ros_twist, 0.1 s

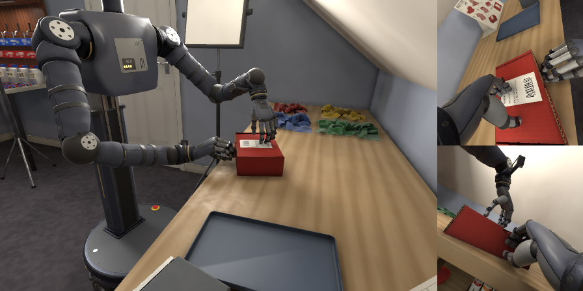R 483 94 794, 75 47 -47, 45 17 88, 13, tips 15 33 124, 21 60 125, 4 61 125, -12 62 122, -28 64 109. L 546 191 852, -8 8 -99, -75 65 11, 64, tips 15 -8 125, 21 -85 125, 2 -88 125, -13 -86 122, -28 -88 109. Base. Camera 885 -629 1177, -49 78 -39, 85 53 0

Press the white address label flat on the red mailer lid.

right_twist: {linear: {x: 0.000, y: 0.000, z: 0.000}, angular: {x: 0.00, y: 0.00, z: 0.00}}
right_gripper: {position: 0.013}
right_thumb: {thumb_x: 0.000, thumb_y: 0.000, thumb_z: 0.000}
right_index: {index_x: 0.000, index_y: 0.000, index_z: 0.000}
right_middle: {middle_x: 0.000, middle_y: 0.000, middle_z: 0.000}
right_ring: {ring_x: 0.000, ring_y: 0.000, ring_z: 0.000}
right_little: {little_x: 0.000, little_y: 0.000, little_z: 0.000}
left_twist: {linear: {x: -0.084, y: -0.054, z: -0.005}, angular: {x: 0.00, y: 0.00, z: 0.00}}
left_gripper: {position: 0.066}
left_thumb: {thumb_x: 0.000, thumb_y: 0.000, thumb_z: 0.000}
left_index: {index_x: 0.000, index_y: 0.000, index_z: 0.000}
left_middle: {middle_x: 0.000, middle_y: 0.000, middle_z: 0.000}
left_ring: {ring_x: 0.000, ring_y: 0.000, ring_z: 0.000}
left_little: {little_x: 0.000, little_y: 0.000, little_z: 0.000}
cmd_vel: {linear: {x: 0.000, y: 0.000}, angular: {z: 0.00}}
